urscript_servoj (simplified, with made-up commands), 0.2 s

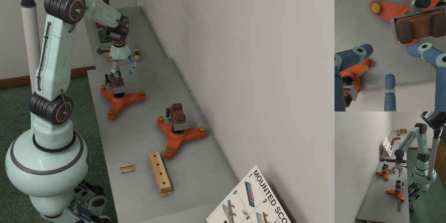R joints -44 9 117 -6 49 -1, 286 277 253, -1 1 -100, 66 75 0, 59, tips 0 -38 146, 32 19 147, -33 19 146. Torso joints 284. Base. Camera 97 -1091 1237, 21 71 -67, 96 -28 1
servoj([-0.7598, 0.1550, 2.0410, -0.1024, 0.8511, -0.0261])
rq_move(148)
set_thumb([0.000, -0.038, 0.146])
set_index([0.032, 0.019, 0.147])
set_middle([-0.033, 0.019, 0.146])
set_torso([0.284])
set_base([0.000, 0.000, 0.0000])

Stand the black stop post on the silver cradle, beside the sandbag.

servoj([-0.6507, 0.1348, 2.0275, -0.0990, 0.8730, -0.0307])
